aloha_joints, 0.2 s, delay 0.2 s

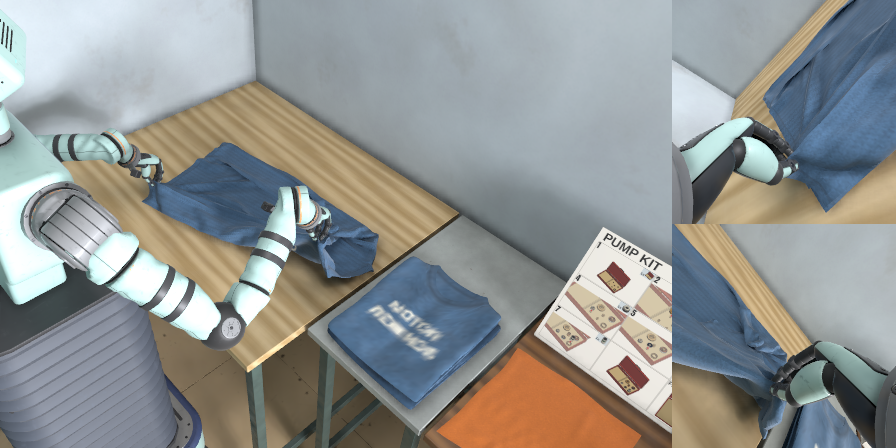R joints 26 38 -8 101 63 -93 41, 526 -299 151, 1 0 -100, 99 14 1, 0, tips 14 35 104, 18 46 105, 4 44 104. L joints 11 42 -34 119 35 -94 88, 401 239 46, -1 0 -100, -98 -21 0, 2, tips 15 -34 103, 18 -49 105, 4 -48 105. Torso joints 320. Base. Camera -184 -1027 1174, 52 49 -69, 72 -70 5
[0.190, 0.739, -0.590, 2.083, 0.618, -1.635, 1.543, 0.02, 0.015, -0.034, 0.103, 0.018, -0.049, 0.105, 0.004, -0.048, 0.105, 0.446, 0.659, -0.141, 1.767, 1.097, -1.626, 0.720, 0.00, 0.014, 0.035, 0.104, 0.018, 0.046, 0.105, 0.004, 0.044, 0.104, 0.320, 0.000, 0.000, 0.000]

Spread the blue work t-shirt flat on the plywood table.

[0.264, 0.714, -0.584, 1.987, 0.642, -1.605, 1.502, 0.00, 0.015, -0.050, 0.096, 0.017, -0.037, 0.100, 0.004, -0.043, 0.103, 0.447, 0.659, -0.142, 1.764, 1.097, -1.625, 0.718, 0.00, 0.015, 0.053, 0.096, 0.017, 0.033, 0.099, 0.004, 0.041, 0.102, 0.320, -0.027, 0.000, 0.000]
